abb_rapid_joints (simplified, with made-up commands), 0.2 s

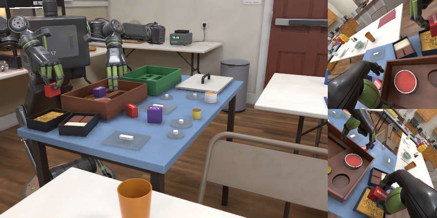R joints 122 60 -114 131 -104 59 -128, 417 -175 140, 0 -1 -100, 92 40 0, 21, tips 16 30 124, 24 66 125, 6 66 125, -10 43 56, -22 42 51. L joints 87 35 -80 113 -118 74 -131, 477 38 116, 1 1 -100, -86 51 -1, 81, tips 15 2 124, 24 -95 125, 6 -95 125, -10 -42 65, -21 -39 59. Torso joints 320. Base. Camera 1467 -537 417, -72 60 -34, 64 77 -1
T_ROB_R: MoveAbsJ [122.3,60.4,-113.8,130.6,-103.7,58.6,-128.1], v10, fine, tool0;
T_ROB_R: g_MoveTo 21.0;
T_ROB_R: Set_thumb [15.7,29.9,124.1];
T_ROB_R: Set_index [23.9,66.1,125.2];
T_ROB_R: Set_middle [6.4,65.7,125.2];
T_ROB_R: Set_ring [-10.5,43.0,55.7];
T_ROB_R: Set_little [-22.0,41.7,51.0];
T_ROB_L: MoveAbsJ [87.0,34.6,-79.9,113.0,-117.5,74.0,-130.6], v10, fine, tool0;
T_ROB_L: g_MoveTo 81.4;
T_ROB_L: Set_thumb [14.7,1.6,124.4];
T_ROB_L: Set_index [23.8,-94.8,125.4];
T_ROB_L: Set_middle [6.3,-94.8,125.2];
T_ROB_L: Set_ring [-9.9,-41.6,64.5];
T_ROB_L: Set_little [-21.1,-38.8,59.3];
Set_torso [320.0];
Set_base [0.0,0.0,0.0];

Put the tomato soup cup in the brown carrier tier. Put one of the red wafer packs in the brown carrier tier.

T_ROB_R: MoveAbsJ [123.0,55.5,-111.4,132.2,-103.4,60.8,-121.6], v200, fine, tool0;
T_ROB_R: g_MoveTo 6.1;
T_ROB_R: Set_thumb [17.7,53.2,116.0];
T_ROB_R: Set_index [21.8,53.8,121.2];
T_ROB_R: Set_middle [5.7,51.9,119.3];
T_ROB_R: Set_ring [-10.2,42.8,55.5];
T_ROB_R: Set_little [-21.4,41.3,51.3];
T_ROB_L: MoveAbsJ [87.5,40.8,-78.9,111.6,-116.8,75.1,-130.5], v400, fine, tool0;
T_ROB_L: g_MoveTo 81.1;
T_ROB_L: Set_thumb [14.7,1.5,124.4];
T_ROB_L: Set_index [23.7,-94.6,125.4];
T_ROB_L: Set_middle [6.3,-94.6,125.2];
T_ROB_L: Set_ring [-9.9,-40.6,65.5];
T_ROB_L: Set_little [-20.8,-38.9,59.3];
